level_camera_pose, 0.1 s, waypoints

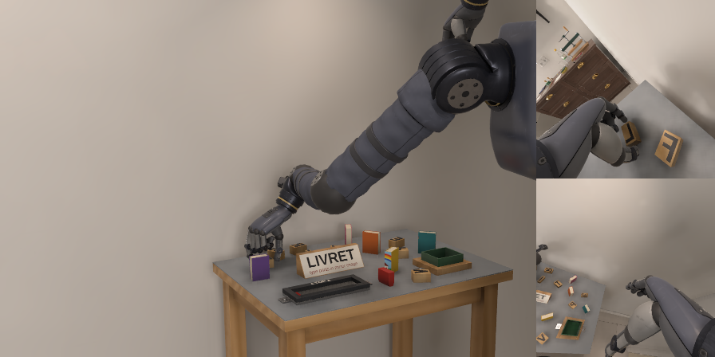R 435 38 1528, 0 100 0, -15 0 99, 96, tips 15 -12 123, 21 106 124, 4 106 125, -13 107 122, -28 104 102. L -23 515 1556, 0 100 0, 94 0 33, 31, tips 15 -15 125, 15 -78 126, 6 -43 74, -10 -40 66, -22 -39 60. Camera 1340, -1 20 98, 100 3 0
R609509632500600500485500599096t500500500i500500500m500500500r500500500l500500500 L494629639500600500594500533031t500500500i500500500m500500500r500500500l500500500

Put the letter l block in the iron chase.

L494629639500600500594500533024t500495500i500505500m500500499
